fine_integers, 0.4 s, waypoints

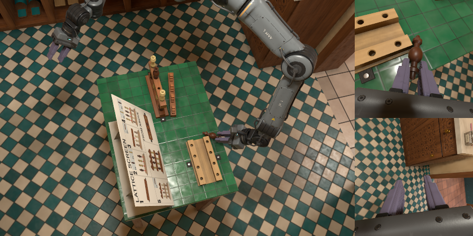R 452 -209 974, 74 -4 -67, 62 -35 71, 38. L 194 509 828, 27 -63 -73, -92 -39 0, 19. Base. Camera 741 594 2156, -34 -20 -92, -66 75 8
45152,-20929,97389,20596,14005,8831,3825,19383,50927,82795,21635,-14280,8644,1936,0,0,0

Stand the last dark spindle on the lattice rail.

45164,-20916,97385,20599,14003,8834,3825,18366,48425,89150,22300,-12177,7661,28,-3,-6,3
